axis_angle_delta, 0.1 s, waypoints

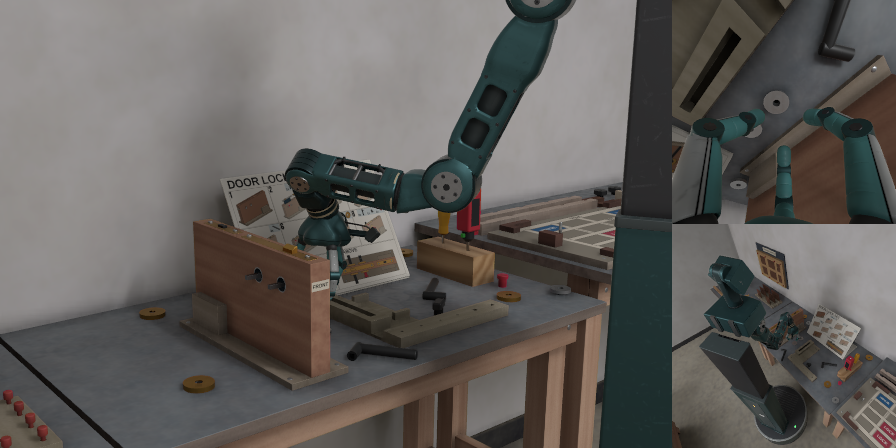R 474 -9 94, 6 11 -99, 22 97 12, 53, tips 0 -35 153, 30 17 152, -30 17 152. Base. Camera -189 1386 592, 40 -89 -23, -91 -41 0

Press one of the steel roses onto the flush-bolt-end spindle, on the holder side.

position: 0.2 -0.3 -0.5; rotation: -0.87 0.49 0.05 4.6; gripper: 5.3; thumb: 0.0 0.0 0.0; index: 0.0 0.0 0.0; middle: 0.0 0.0 0.0
base: 0.0 0.0 0.0
